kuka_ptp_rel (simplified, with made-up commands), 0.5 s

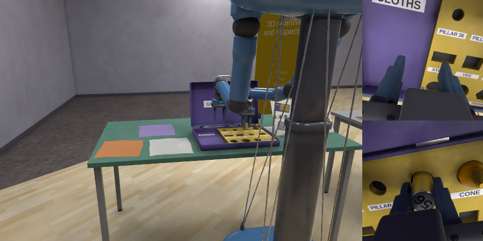R joints -27 24 61 0 -85 27, 520 8 59, 0 0 -100, 1 -100 0, 32. L joints 0 3 105 0 -108 0, 450 216 142, 0 0 -100, 1 -100 0, 50. Torso joints 801. Base. Camera -1066 653 594, 95 -12 -29, -13 -99 -1

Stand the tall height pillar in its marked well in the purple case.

R: PTP_REL {A1 0.06, A2 0.55, A3 -2.69, A4 0.00, A5 2.14, A6 -0.06}
R: GRIP(0.0)
